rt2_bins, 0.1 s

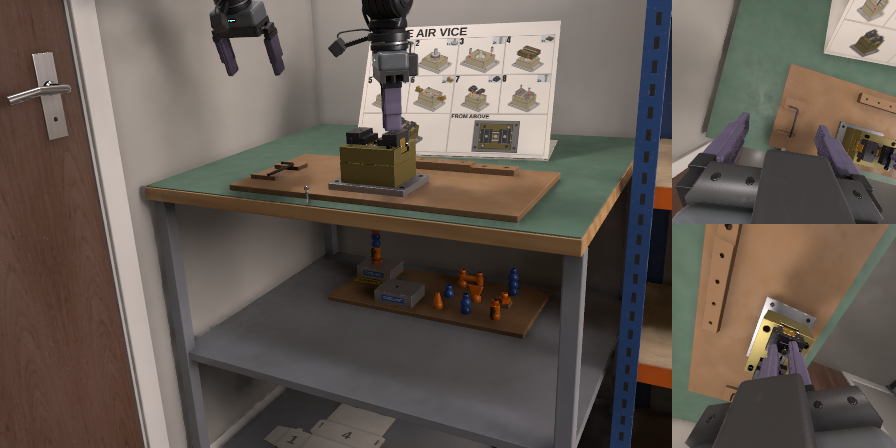R 241 -30 128, 1 0 -100, -82 -57 -1, 16. L 257 270 222, 37 4 -93, 11 -99 0, 94. Base. Camera -798 -549 341, 80 50 -32, 51 -86 -6

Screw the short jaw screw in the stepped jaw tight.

0 128 128 128 128 128 128 247 128 128 128 128 128 128 0 128 128 128
